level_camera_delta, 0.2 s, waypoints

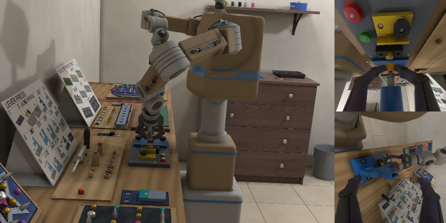R -23 307 1677, 0 72 -70, -21 -68 -70, 126, tips 0 -75 146, 0 74 147. L -38 489 1539, -1 77 64, -100 0 -1, 16, tips 0 17 145, 0 -15 146. Base. Camera 562, 1 24 97, 100 -5 0

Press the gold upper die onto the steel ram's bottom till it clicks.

R500500500500500500500t500500500i500499500 L500495501499500500484t500492497i500511496 B500500500
